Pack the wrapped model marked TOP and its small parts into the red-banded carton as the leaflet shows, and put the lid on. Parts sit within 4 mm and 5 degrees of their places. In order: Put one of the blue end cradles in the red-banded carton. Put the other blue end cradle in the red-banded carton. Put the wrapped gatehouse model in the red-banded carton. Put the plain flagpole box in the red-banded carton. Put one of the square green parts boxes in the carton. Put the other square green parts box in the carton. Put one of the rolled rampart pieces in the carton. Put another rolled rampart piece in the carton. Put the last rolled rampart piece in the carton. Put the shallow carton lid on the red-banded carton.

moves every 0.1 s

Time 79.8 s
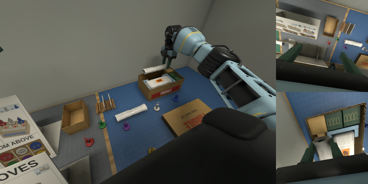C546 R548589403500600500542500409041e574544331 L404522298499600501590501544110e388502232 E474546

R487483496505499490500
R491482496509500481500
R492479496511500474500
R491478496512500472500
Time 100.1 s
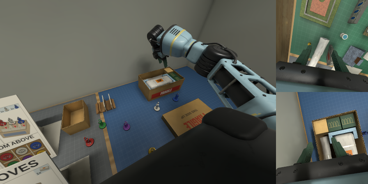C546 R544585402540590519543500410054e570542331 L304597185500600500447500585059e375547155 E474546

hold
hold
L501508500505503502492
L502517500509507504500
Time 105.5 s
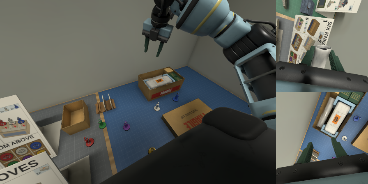C546 R516550367491597523590518460054e587527326 L334537257463589528456457579042e368531179 E474546

L533500545504499496500
L537500542503499496500e500490527
L541500539503499495500e501489528
L544500535503499495500e502491526
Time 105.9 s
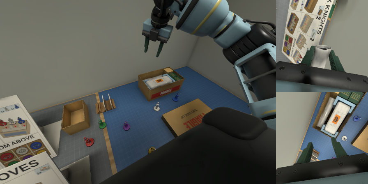C546 R516550367491597523590518460054e587527326 L352538278469589532451456575042e368527192 E474546

L547501533502499495500e504489527
L547500531502499495500
L548498531502499494500
L548500530502499494500
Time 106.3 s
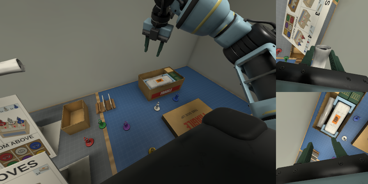C546 R516550367491597523590518460054e587527326 L371537290475591534447458573042e370522205 E474546

L548501530502499494500
L548501531502499494500
L548500531502499494500
L548500530502499495500e516491534
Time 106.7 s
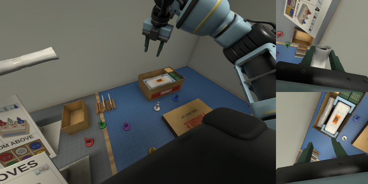C546 R516550367491597523590518460054e587527326 L395537306483591536441461571042e375519220 E474546

L548502530502499495500e518490533
L546509529500499494500
L544519526497499493500
L535533520493499494500
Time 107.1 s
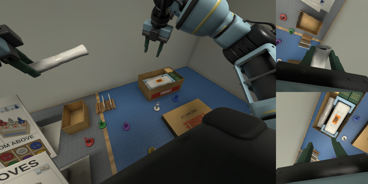C546 R516550367491597523590518460054e587527326 L414544319490594533437468571042e383518236 E474546

L526544514490499494500
L515552506488499495500
L506555500487499496500
L502554497486499496500
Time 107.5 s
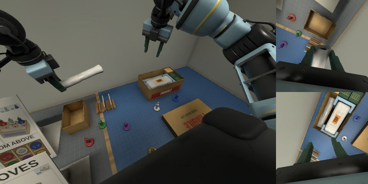C546 R516550367491597523590518460054e587527326 L420567321497599515434487574042e387527245 E474546

L501551496487499497500
L501540497490499498500
L501527498493500498500e504509506
L500514499
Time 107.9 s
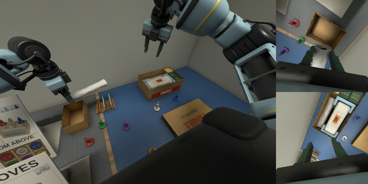C546 R516550367491597523590518460054e587527326 L420583320500600500433500574042e389535250 E474546

L500504499499500500500
hold
hold
hold
B500497499
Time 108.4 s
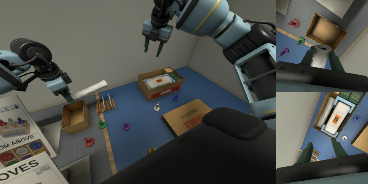C546 R516550367491597523590518460054e587527326 L420583320500600500433500574042e389535250 E474546

B501493496
B503489492
B504484489
B504480487
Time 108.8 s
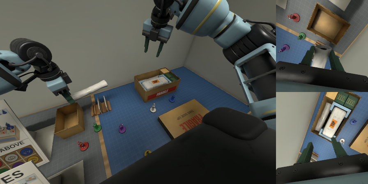C546 R516550367492597523590518460054e585527326 L420583320500600500433500574042e389535249 E474546

L501500501 B505476484
B506473482
B506470480
B506467478
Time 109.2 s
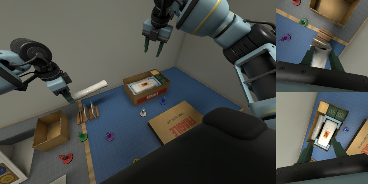C546 R516550367491597523590518460054e587527326 L420583320500600500433500574042e390535250 E474546

R501500500 B507465477
B507464476
B507464476
B507464476
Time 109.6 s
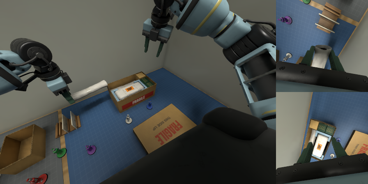C546 R516550367491597523590518460054e584527326 L420583320500600500433500574042e387535247 E474546

B508464476
B507465476
B507467477
B506469479
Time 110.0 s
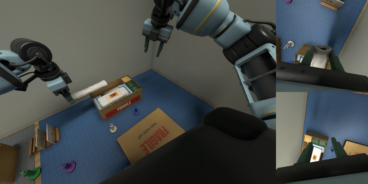C546 R516550367491597523590518460054e584527326 L420583320500600500433500574042e388535248 E474546

B506471481
B505475483
B504479486
B504483489
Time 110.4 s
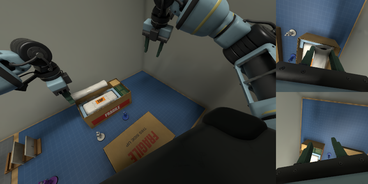C546 R516550367491597523590518460054e585527326 L420583320500600500433500574042e388535249 E474546

B503487491
B502491494
hold
hold
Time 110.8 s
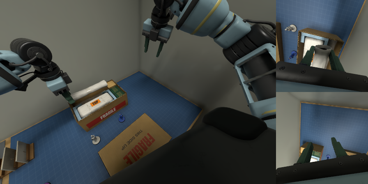C546 R516550367491597523590518460054e586527326 L420583320500600500433500574042e389535250 E474546

hold
hold
hold
L500508501505500504500
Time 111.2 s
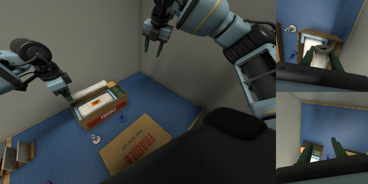C546 R516550367491597523590518460054e587527326 L420583320500600500433500574042e389535250 E474546

L499516502509500508500
L499518502510501508500
L500515502509501506500
L500509501505500504500
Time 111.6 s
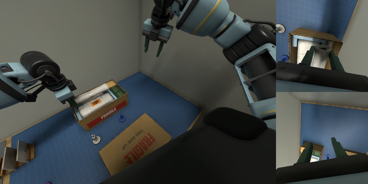C546 R516550367491597523590518460054e587527326 L420591321488598514435481573042e387537247 E474546

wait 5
L499500500
hold
hold
hold
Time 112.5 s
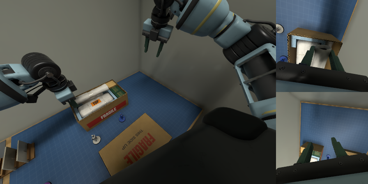C546 R516550367491597523590518460054e587527326 L420591321487598515435480573042e387537247 E474546

L493499507
L486499514500500501500
L484499518498500503500
L485499518495501507500
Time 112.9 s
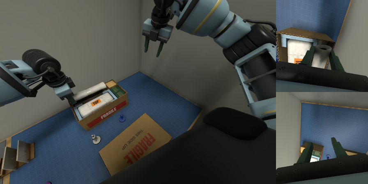C546 R516550367491597523590518460054e587527326 L414591327484598512436480574042e389537250 E474546

L491499513493501510500
L499502507492500511500
L501507504493500508500
L500511503496500505500
